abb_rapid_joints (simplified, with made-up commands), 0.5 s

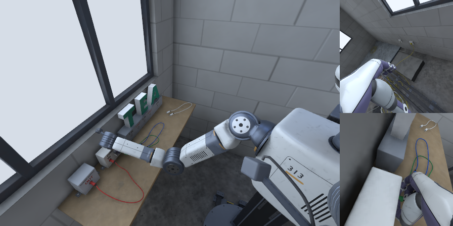R joints 35 25 44 62 -36 -103 110, 414 -693 831, 26 -13 -96, -93 -29 -21, 0, tips 15 36 105, 19 57 107, 7 45 62, -11 43 56, -22 42 51. L joints 119 19 -80 108 86 -100 88, 450 -11 1244, 0 0 -100, -100 0 0, 96, tips 15 12 123, 21 -106 124, 4 -106 125, -13 -107 122, -28 -104 102. Torso joints 713. Base. Camera 517 -78 1593, -47 -61 -64, -79 61 0
T_ROB_R: MoveAbsJ [35.4,25.5,43.6,62.2,-36.1,-103.2,110.1], v10, fine, tool0;
T_ROB_R: g_MoveTo 0.0;
T_ROB_R: Set_thumb [15.0,36.3,105.2];
T_ROB_R: Set_index [18.6,56.7,107.2];
T_ROB_R: Set_middle [6.7,45.4,62.4];
T_ROB_R: Set_ring [-10.6,42.7,55.6];
T_ROB_R: Set_little [-22.3,42.3,50.6];
T_ROB_L: MoveAbsJ [119.5,18.9,-79.6,108.0,85.6,-99.7,88.1], v10, fine, tool0;
T_ROB_L: g_MoveTo 96.0;
T_ROB_L: Set_thumb [15.0,12.0,123.1];
T_ROB_L: Set_index [21.1,-105.6,124.2];
T_ROB_L: Set_middle [4.0,-106.2,125.3];
T_ROB_L: Set_ring [-12.6,-106.9,121.5];
T_ROB_L: Set_little [-28.2,-104.4,102.2];
Set_torso [713.5];
Set_base [0.0,0.0,0.0];

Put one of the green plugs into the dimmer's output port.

T_ROB_R: MoveAbsJ [37.6,27.4,43.1,56.8,-36.1,-100.8,110.9], v50, fine, tool0;
T_ROB_R: Set_thumb [20.9,61.5,87.1];
T_ROB_R: Set_index [24.9,33.4,89.1];
T_ROB_R: Set_middle [6.7,45.2,62.2];
T_ROB_R: Set_ring [-10.8,42.9,55.4];
T_ROB_R: Set_little [-21.8,42.1,50.8];
T_ROB_L: MoveAbsJ [119.4,18.2,-79.9,107.2,85.4,-99.6,88.0], v10, fine, tool0;
